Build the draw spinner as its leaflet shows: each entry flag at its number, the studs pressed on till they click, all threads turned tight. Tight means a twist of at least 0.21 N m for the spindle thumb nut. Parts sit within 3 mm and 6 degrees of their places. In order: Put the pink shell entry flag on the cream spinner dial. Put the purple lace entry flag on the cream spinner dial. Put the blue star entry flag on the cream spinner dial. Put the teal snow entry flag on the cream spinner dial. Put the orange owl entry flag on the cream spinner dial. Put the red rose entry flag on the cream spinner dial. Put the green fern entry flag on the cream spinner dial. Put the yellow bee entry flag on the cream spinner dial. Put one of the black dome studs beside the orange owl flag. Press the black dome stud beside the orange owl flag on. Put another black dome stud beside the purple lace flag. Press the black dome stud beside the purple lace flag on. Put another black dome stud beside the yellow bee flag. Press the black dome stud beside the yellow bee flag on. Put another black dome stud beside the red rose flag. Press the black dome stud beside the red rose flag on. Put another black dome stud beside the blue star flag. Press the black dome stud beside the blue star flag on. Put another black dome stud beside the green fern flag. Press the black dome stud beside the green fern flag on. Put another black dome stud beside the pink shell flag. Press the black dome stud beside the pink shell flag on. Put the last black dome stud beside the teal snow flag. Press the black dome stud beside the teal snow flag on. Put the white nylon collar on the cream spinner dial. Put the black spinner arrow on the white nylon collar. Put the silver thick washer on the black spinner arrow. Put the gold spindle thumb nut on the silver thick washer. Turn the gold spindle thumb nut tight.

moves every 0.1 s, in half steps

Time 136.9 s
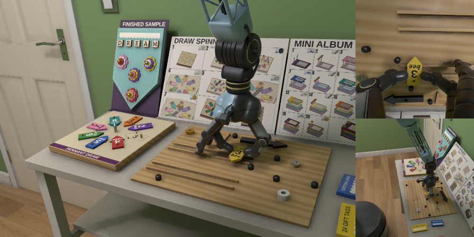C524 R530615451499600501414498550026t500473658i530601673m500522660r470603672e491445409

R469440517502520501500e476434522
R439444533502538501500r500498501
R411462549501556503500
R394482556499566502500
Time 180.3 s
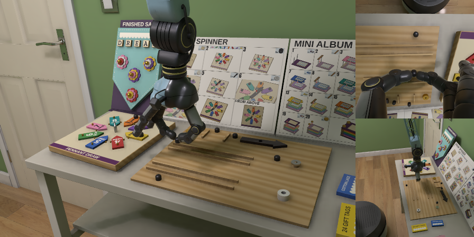C524 R490604453494600504415493552008t500482658i530612667m500513660r470611668e477423421

R386498554
R386500554
R388502554
R390508553
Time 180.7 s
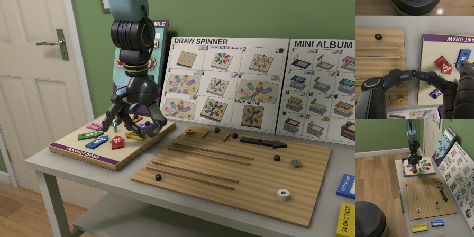C524 R463604465494600504415493552008t500482658i530612667m500513660r470611668e461421438

R401516546
R419524537
R451528522
R478526510
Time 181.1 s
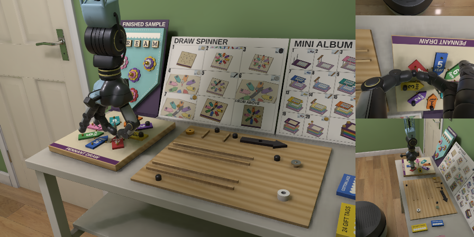C524 R445608473494600503415493552008t500482658i530612667m500513660r470611668e448425449

R495516503
R499504502
hold
hold
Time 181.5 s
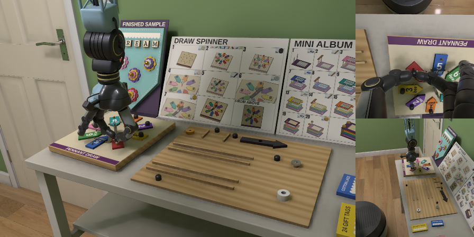C524 R444610474494600504415493552008t500482658i530612667m500513660r470611668e447427450

hold
hold
hold
R499500497
hold
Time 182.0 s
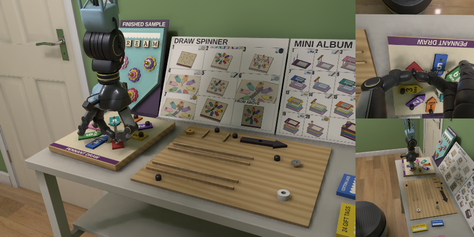C524 R444610473494600504415493552008t500482658i530612667m500513660r470611668e447427450

R499504497
R500508500
R500510500
R500510500
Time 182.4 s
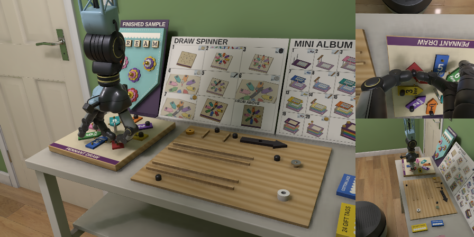C524 R444612473494600504415493552008t500482658i530612667m500513660r470611668e448428450

R501508498
R501506498
hold
hold
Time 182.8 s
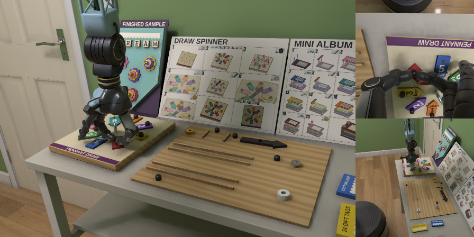C524 R444613473494600504415493552008t500482658i530612667m500513660r470611668e448430450

hold
Rt500501499m500498499
R500496500t500501500m500499500
R498490499t500499500m500501500
R496484501
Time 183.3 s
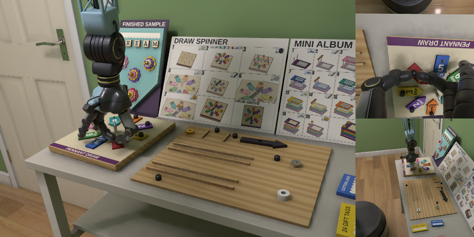C524 R444612473494600504415493552008t500482658i530612667m500513660r470611668e448429450

R481486513t500498500m500502500
R467492525t500496500i500504497m500505500r500505497
R461500529t500496500i500508494m500506500r500509494
R465506524i500510492r500510492
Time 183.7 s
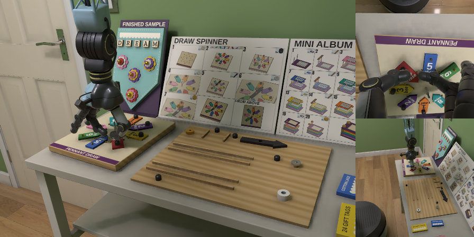C524 R437611478494600504415493552017t500478658i530617664m500518660r470618663e442427453

R481512513t500499500i500508493r500508494
R494516504i500506495r500505495
R500522500r500504497
R500526500
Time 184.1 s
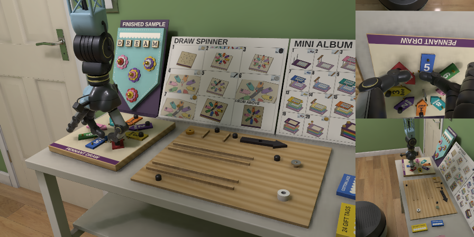C524 R436613479495600503415494552017t500479656i530625657m500520660r470624657e439429455

R498534499
R496538501
R496540501t500497504
R496542501t500497505
